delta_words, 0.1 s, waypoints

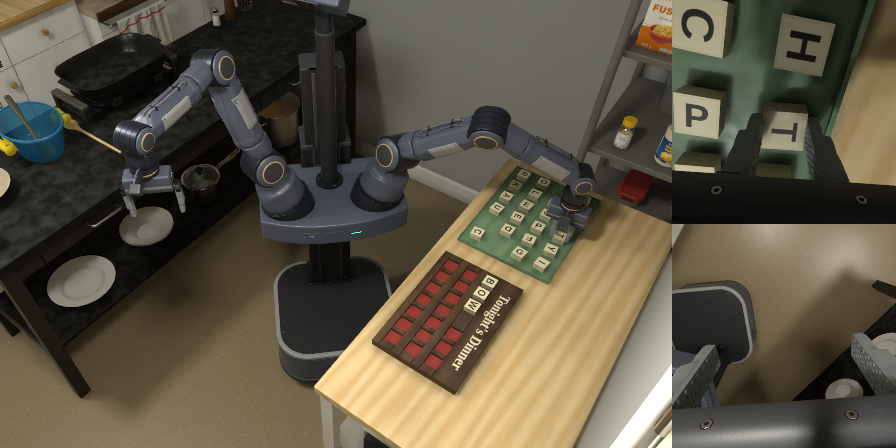R -464 1039 1062, 0 100 0, -99 0 -12, 110. L 644 1308 1203, 0 100 0, 86 0 -52, 33. Base. Camera 1338, -1 72 69, 100 2 0

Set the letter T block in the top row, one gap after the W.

R right 0 tipaway 0 L left 1 up 17 near 1 cw 1 close 9 B500500500
